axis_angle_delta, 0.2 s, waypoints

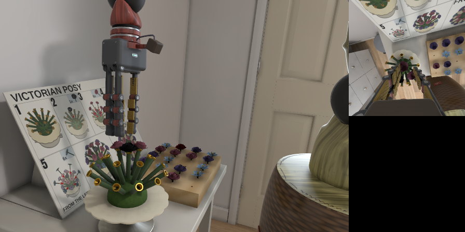R 544 78 212, -6 17 -98, -42 -90 -13, 40. Base. Camera 368 641 390, 11 -96 -25, -99 -14 7

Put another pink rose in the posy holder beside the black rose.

position: -2.3 -4.3 1.4; rotation: -0.71 -0.36 -0.61 4.2; gripper: 4.3
base: 0.0 0.0 0.0
